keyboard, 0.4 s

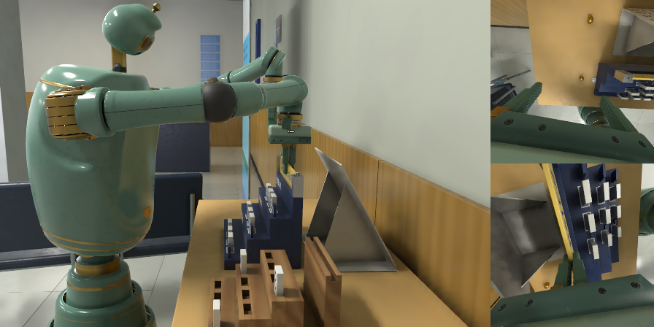R 120 222 1195, -1 100 0, -100 -1 -5, 5. L 93 119 1504, 0 100 0, -13 0 -99, 110. Base. Camera 441, 0 17 99, 100 -1 0

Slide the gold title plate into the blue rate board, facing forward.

R> a1 r7 z25 L> a10 f38 s7 e3 x15
